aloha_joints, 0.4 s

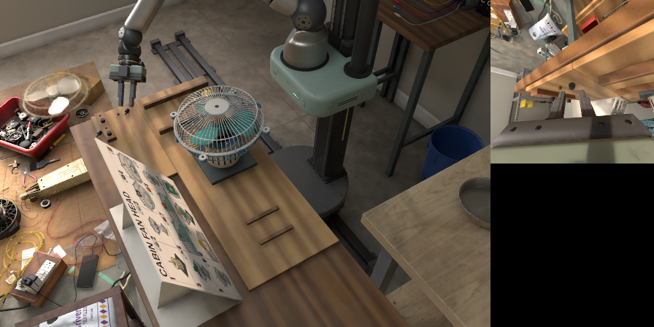R joints 46 57 24 88 44 45 57, 639 -144 865, 43 64 -64, -83 56 0, 25. Torso joints 530. Base. Camera 744 1024 1797, -27 -60 -76, -89 45 -4
[0.802, 0.999, 0.426, 1.540, 0.776, 0.784, 0.997, 0.23, 0.530, 0.000, 0.000, 0.000]

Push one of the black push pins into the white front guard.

[0.801, 1.030, 0.427, 1.536, 0.780, 0.767, 0.974, 0.23, 0.530, 0.000, 0.000, 0.000]
